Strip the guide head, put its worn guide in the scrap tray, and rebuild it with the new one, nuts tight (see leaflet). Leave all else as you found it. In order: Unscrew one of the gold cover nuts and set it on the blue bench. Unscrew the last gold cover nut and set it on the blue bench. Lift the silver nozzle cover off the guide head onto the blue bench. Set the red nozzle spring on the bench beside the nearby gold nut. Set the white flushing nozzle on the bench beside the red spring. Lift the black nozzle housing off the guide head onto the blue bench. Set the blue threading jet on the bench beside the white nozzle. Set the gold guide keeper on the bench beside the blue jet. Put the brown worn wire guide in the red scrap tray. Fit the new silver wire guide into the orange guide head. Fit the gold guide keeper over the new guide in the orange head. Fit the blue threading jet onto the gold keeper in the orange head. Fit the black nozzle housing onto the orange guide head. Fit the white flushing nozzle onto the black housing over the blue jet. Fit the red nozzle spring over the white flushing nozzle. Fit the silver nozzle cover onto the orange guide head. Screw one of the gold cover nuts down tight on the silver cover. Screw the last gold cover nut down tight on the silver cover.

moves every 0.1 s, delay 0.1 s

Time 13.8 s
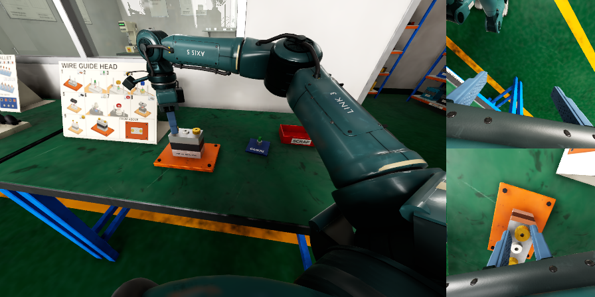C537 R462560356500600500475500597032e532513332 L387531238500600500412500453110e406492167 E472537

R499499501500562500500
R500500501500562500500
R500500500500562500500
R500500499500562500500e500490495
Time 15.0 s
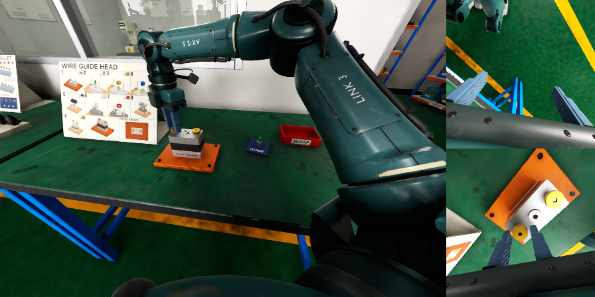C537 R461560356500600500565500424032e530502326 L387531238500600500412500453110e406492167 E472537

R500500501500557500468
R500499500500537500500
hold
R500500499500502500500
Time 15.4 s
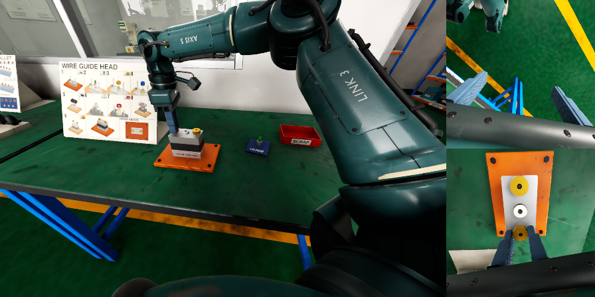C537 R461560357500600500505500400024e529499323 L387531238501600500412500453110e406492167 E472537

hold
hold
R500500499500475500500
R500500499500450500500
R500500499500438500500
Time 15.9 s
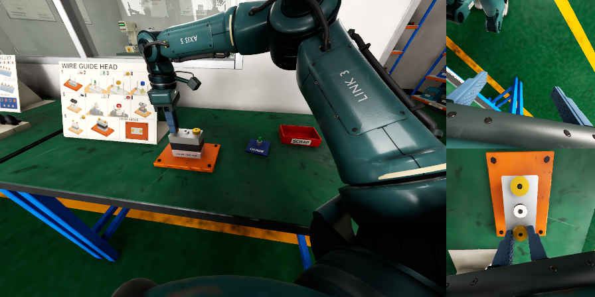C537 R461560357500600500516500401023e529499324 L387531238500600500412500453110e406492167 E472537

R500500499500437500500e504508506
R500500499500437500500
R500500499500437500500
R500500498500437500500
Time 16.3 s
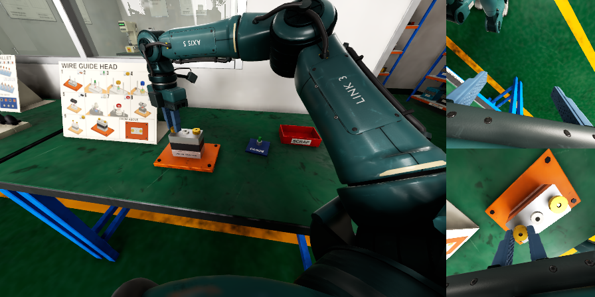C537 R461560357500600500587500450023e531503327 L387531238500600500412500453110e406492167 E472537

R500500498500438500500
R500500498500438500500
R500500498500437500500e501507504
R500500498500437499500
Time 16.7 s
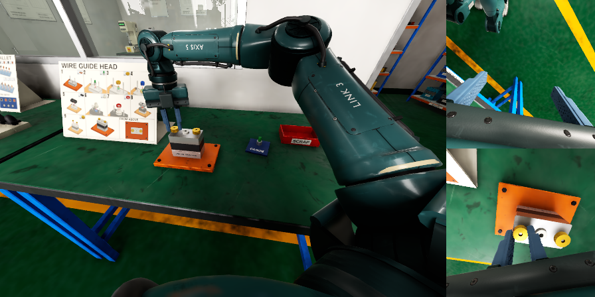C537 R462560357499600500593501536023e532507330 L387531238500600500412500453110e406492167 E472537

R499500498500437499500
R499500498500437500500
R499500498500437500500
R499500498500437500500
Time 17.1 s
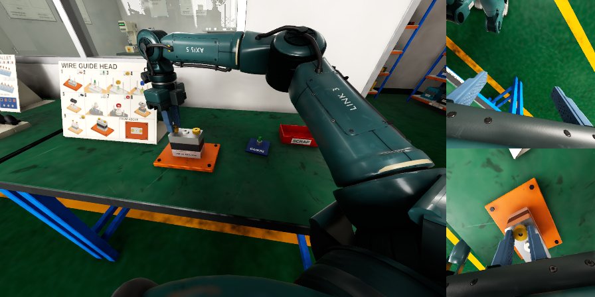C537 R462560357500600500529500596023e532511331 L387530238500600500412500453110e406492167 E472537

R499500498500437500500e500505502
R499500498500437500500
R499500497500437500500
R499500497500437500500
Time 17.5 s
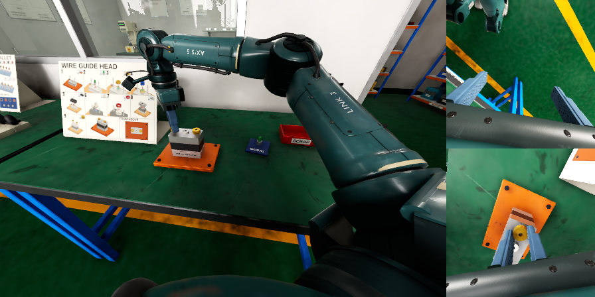C537 R462560357500600500444500583023e532513332 L387530238500600500412500453110e406492167 E472537

R499500497499437500500
R499500497499438500500
R499500497499437499500e499504501
R499500497499437499500
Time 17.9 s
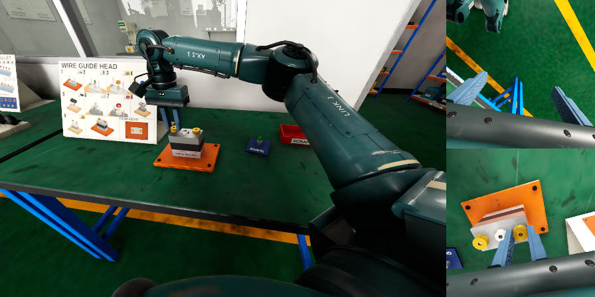C537 R462560357500600501400500508023e532516334 L387530238500600500412500453110e406492167 E472537

R499501497500441499510
R499501497500462500509
R500500499500485500500
hold
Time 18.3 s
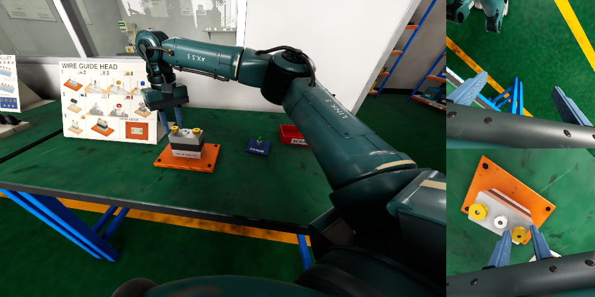C537 R461560356500600501422500437032e532518334 L387531238500600500412500453110e406492167 E472537

R500500500500504499500
R500500500500525499500
R500500500500548500500
R500500500500559501500e500493498
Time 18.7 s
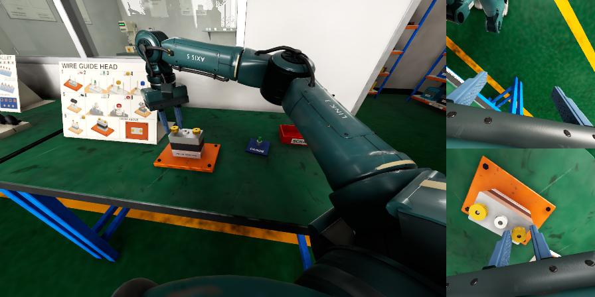C537 R461560356500600501420501439032e532518334 L387531238500600500412500453110e406492167 E472537

R500500500500561501500
R500500500500562500500
R500500500499562500500
R500500501500562500500
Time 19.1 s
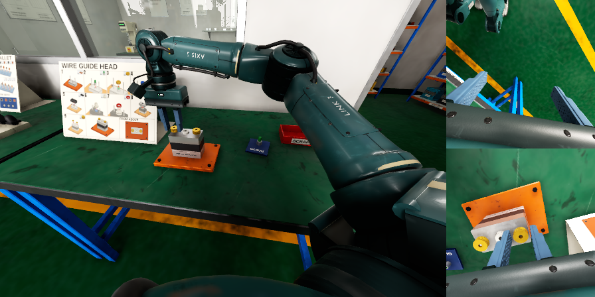C537 R461560356500600500405500530032e532516333 L387531238500600500412500453110e406492167 E472537

R501500501500562500500e501490496
R500500500500562500500
R500500500500562500500
R500500500500562500500
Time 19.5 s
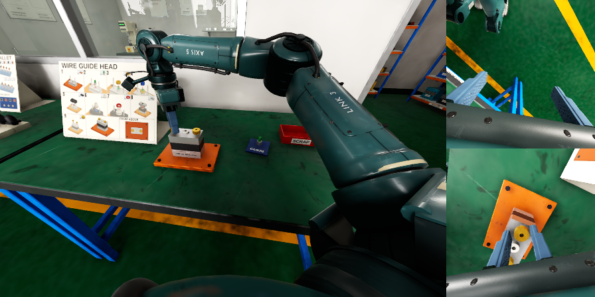C537 R461560356501600499464501593032e532512332 L387531238500600500412500453110e406492167 E472537

R500500500500562500500
R500500500500562500500
R500500500501561500500
R500500500501561500500
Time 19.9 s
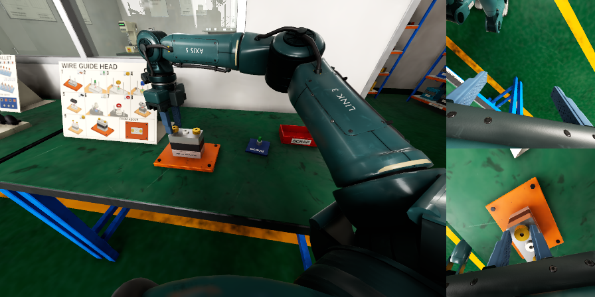C537 R461560356500600499551501586032e532510331 L387531238500600500412500453110e406492167 E472537

R500500500500562500500e499489494
R500499500500562501500
R500499500500562500500
R501500501500562500500
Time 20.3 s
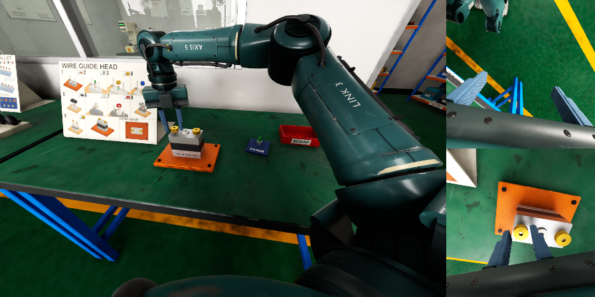C537 R461560356500600500599500515032e532506329 L387531238500600500412500453110e406492167 E472537

R500500501500562500500
R500500500500562500500
R500500500500562500500e496489491
R500500501500561501500
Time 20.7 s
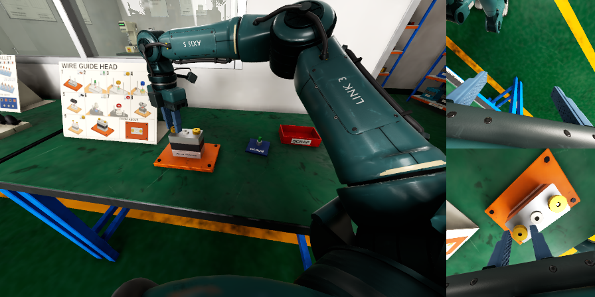C537 R461560356500600500573500432032e530503327 L387531238500600500412500453110e406492167 E472537

R500499500500558501468
R500500500500537500500
hold
hold
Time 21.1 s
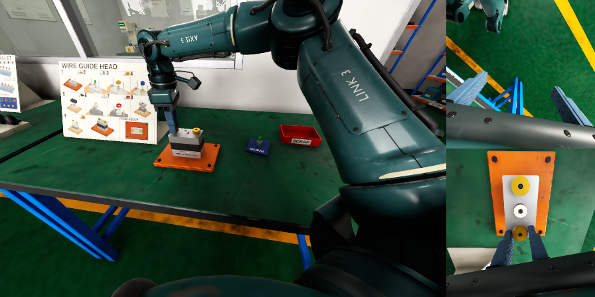C537 R461560357500600501506501400025e529499324 L387531238500600500412500453110e406492167 E472537

R501500499499500500500
hold
hold
R500500499500475500500
R500500499500450500500
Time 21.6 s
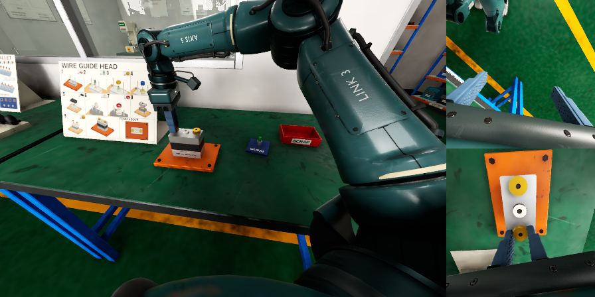C537 R461560357500600501507501400024e529499323 L387531238501600500412500453110e406492167 E472537

R500500499500438499500
R500500499500437499500
R500500499500437500500e503508506
R500500499499438500500
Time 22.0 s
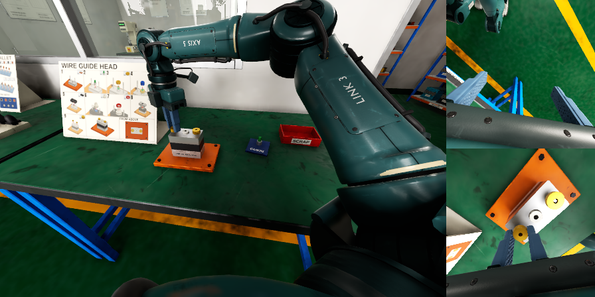C537 R461560357500600501581501441024e531503327 L387531238500600500412500453110e406492167 E472537

R500501499500438500500
R500501499500438500500
R500501498500438499500
R500501498500438499500
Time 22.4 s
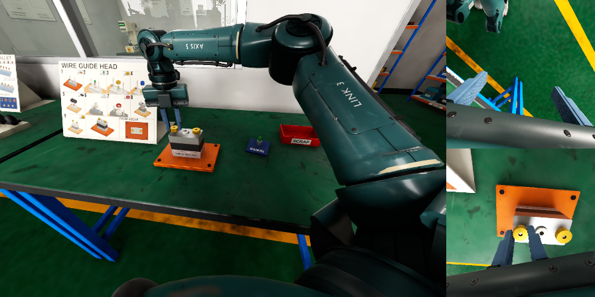C537 R461560357499600500596501527024e532506329 L387530238500600500412500453110e406492167 E472537

R499501498500438499500e499507503
R499501498500438499500
R499501498500438499500
R499501498499438500500
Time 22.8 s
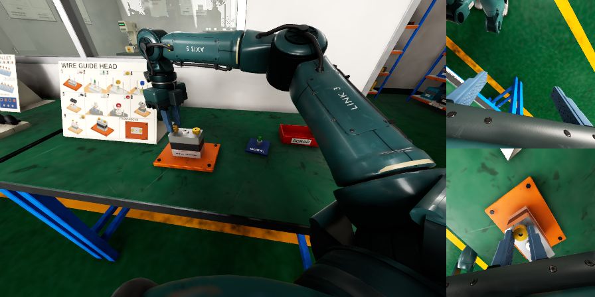C537 R462560357500600500540500592024e532510331 L387530238500600500412500453110e406492167 E472537

R499501498499438500500
R499501498499437500500e500505502
R499501497499437500500
R499501497500438500500
